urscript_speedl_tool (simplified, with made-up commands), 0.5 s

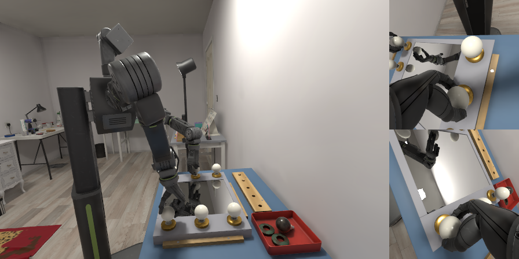R -109 417 572, -40 87 -28, 79 48 39, 43, tips 12 11 104, 20 67 106, 5 67 105, -9 36 47, -18 35 43. L -13 419 945, 29 88 39, 40 -48 78, 43, tips 12 -11 105, 20 -66 106, 5 -67 105, -8 -36 47, -18 -35 43. Base. Camera 506, -1 20 98, 100 4 0

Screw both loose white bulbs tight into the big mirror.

right: speedl(in_tool([-0.001, -0.001, 0.000, 0.05, 0.37, 0.66]), a=5)
right: rq_move(121)
right: set_thumb([-0.005, -0.038, 0.006])
right: set_index([0.002, 0.023, 0.003])
right: set_middle([0.000, 0.022, 0.005])
right: set_ring([0.000, 0.000, 0.000])
right: set_little([0.000, 0.000, 0.000])
left: speedl(in_tool([0.004, 0.001, 0.001, 0.13, -1.02, 1.87]), a=5)
left: rq_move(166)
left: set_thumb([0.000, 0.000, 0.000])
left: set_index([0.000, 0.000, 0.000])
left: set_middle([0.000, 0.000, 0.000])
left: set_ring([0.000, 0.000, 0.000])
left: set_little([0.000, 0.000, 0.000])
set_base([0.000, 0.000, 0.000])
